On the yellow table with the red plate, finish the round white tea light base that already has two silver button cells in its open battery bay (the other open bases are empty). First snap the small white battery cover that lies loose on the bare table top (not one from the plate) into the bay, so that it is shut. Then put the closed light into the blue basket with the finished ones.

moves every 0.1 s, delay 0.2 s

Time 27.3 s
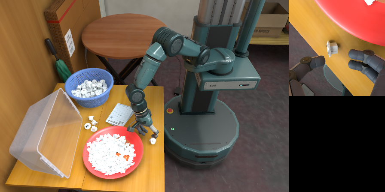C545 R507699388526595480426532559033t500476608i510523609m490523609e523605426

R507511496i500499500m500499500
R506510496i500498500m500498500
R504507497
R503504498t500499500i500500501m500499500
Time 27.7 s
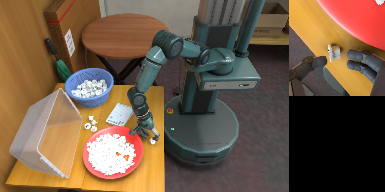C545 R509704387526595480426533559027t500479608i510520609m490521609e523608424

R502502499t500501500
R501501500t500501500
Rt500501500
Ri500499500
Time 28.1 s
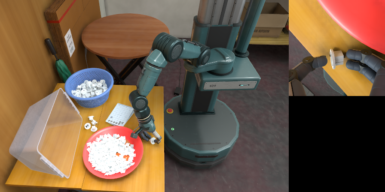C545 R510706386526595480426533559026t500479608i510520610m490520609e523609423

Ri500499499
Rt500504500i500495499m500496500
Ri500495500m500495500
Rt500504500i500495500m500495500
Rt500503500i500495500m500495500
Rt500503500i500495500m500495500
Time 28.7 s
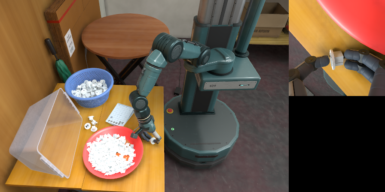C545 R510706386526595480426533559018t500483608i510516609m490516609e523609423

Rt500498500i500495500m500495500
Rt500499499i500500499m500500499
Rt500502498i500499499m500499499
Rt500505497i500499498m500499498
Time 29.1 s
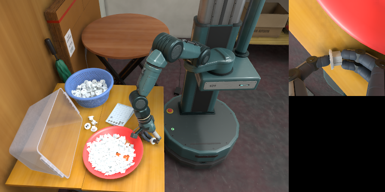C545 R510706386526595480426533559015t500482609i510512609m490512609e523609423

Rt500506497i500497498m500497498
Rt500505498i500496498m500495498
Ri500496499m500496499
hold
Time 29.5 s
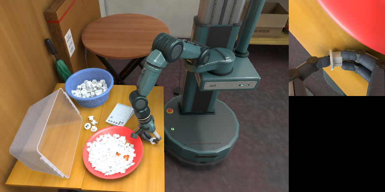C545 R510706386526595480426533559013t500485607i510512608m490512608e523609423

Rt500505498m500496499
Ri500496499
R501498501
R500488501
R498476503500500501500
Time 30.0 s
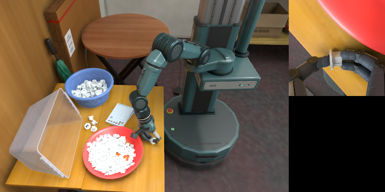C545 R510706386526595480426533559012t500485608i510512609m490511609e523609423

R492465509500499504500e508481517
R484460516500498507500
R476463523500497510500
R470471529501496513500
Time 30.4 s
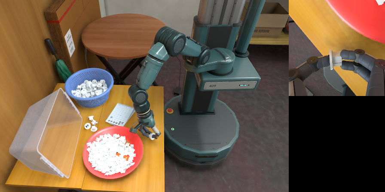C545 R507694388522596480424529558012t500485608i510511609m490511609e527600430

R466476532502497514500
R465478532503499513500
R466480532504501512500
R465481533505502512500
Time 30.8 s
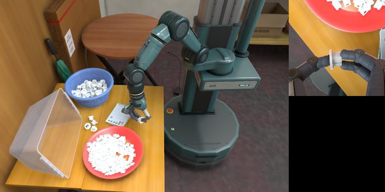C545 R493682401504598482417513555012t500485608i510511609m490511609e529593440

R464482533506503512500
R464483533505503512500
R464486533505503513500
R464487533504502514500
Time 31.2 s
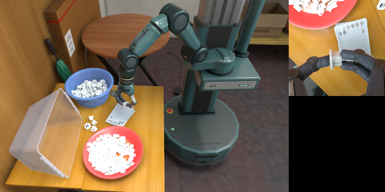C545 R476673416486598489419494558012t500485608i510511609m490511609e529591447

R464490534503502513500
R462493535503501511500
R462498534502500507500
R462502535501501504500
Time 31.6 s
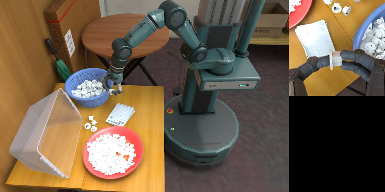C545 R459668431467594495423476560012t500485608i510511609m490511609e526592453

R462507535
R464514532500500502500
R472527526
R480537518
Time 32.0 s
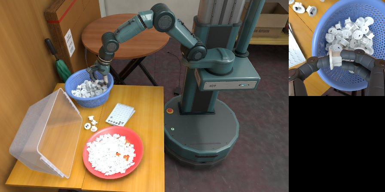C545 R441671446462593497425472560012t500485608i510511609m490511609e514601460

R488532510
R495520505e491515506
R499509502
R501502500500500500500
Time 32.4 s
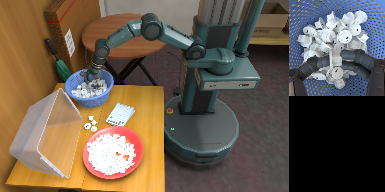C545 R433684453462592496425471560012t500485608i510511609m490511609e507610463

hold
R501499499
hold
hold
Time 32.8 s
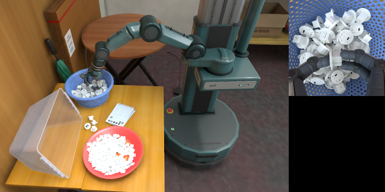C545 R432686454462592496425471560012t500485608i510511609m490511609e507611463

R501499499
R501499498
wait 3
R501501500
R501503500
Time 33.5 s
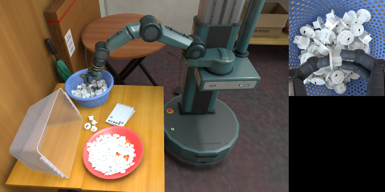C545 R432686453462592496425471560012t500485608i510511609m490511609e507611463

R501505500
R501505500
R501505499
R501505499
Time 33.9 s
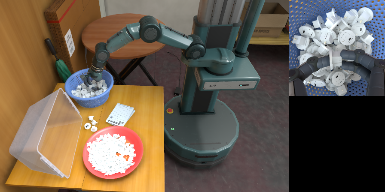C545 R432688453462592496425471560012t500485608i510511609m490511609e507612463

R501505500
R501505500
R501506500
R501499499t500504498m500495497
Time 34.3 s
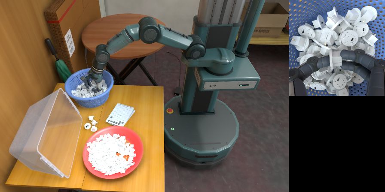C545 R432690453461592496425471560012t500485608i510512609m490511609e506613463

R500497499
hold
hold
hold
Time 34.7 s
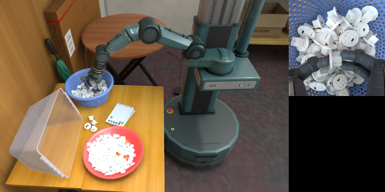C545 R432690453462592496425471560012t500485608i510511609m490511608e506613463

hold
Rt500504499m500496499
Rt500502499i500498499m500498499
Rt500499500i500501500m500501500
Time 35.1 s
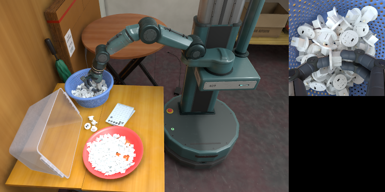C545 R432690453462592496425471560012t500485608i510511609m490511608e506613463

Rt500498500i500502500m500502500
Rt500497500i500504500m500503500
Rt500496500i500504500m500504500
Rt500496499i500506500m500506500
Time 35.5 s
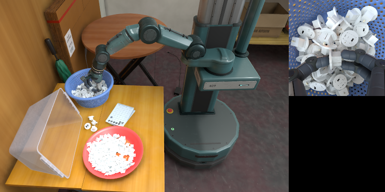C545 R432690453462592496425471560016t500483608i510513609m490513608e506613463

Rt500498499
Rt500499500
hold
hold
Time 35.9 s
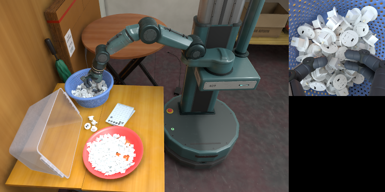C545 R432690453462592496425471560024t500479608i510518609m490518609e506613463

Rt500501500
Rm500501501
hold
hold
R501495500
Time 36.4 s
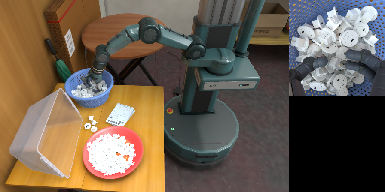C545 R432690453462592496425471560025t500480608i510519609m490519609e506613463

R501489500
R501481500
R501472499
R501465499
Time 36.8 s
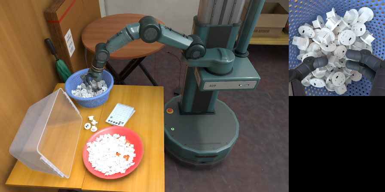C545 R432685454461592496425471560025t500480608i510519609m490519609e507611463

R501461499
R501459499
R501461499
R501471500
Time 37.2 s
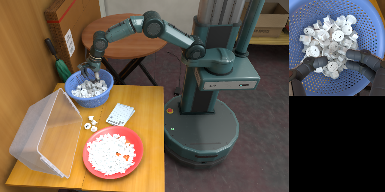C545 R432668453461592496425471560025t500480608i510519609m490519609e511605463

R501483500
R501492499
R501497499
hold
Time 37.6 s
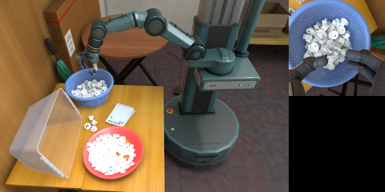C545 R433660453462592496425471560025t500480608i510519609m490519609e512604463

hold
hold
hold
hold
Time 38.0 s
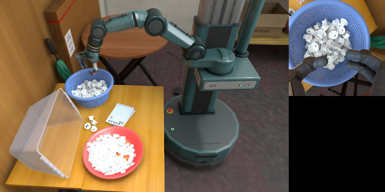C545 R433660453462592496425471560025t500480608i510519609m490519609e512604463

hold
hold
hold
hold
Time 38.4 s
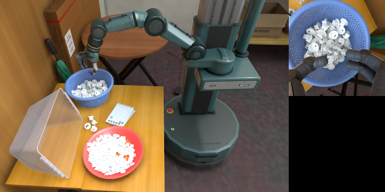C545 R433660453462592496425471560025t500480608i510519609m490519609e512604463

done
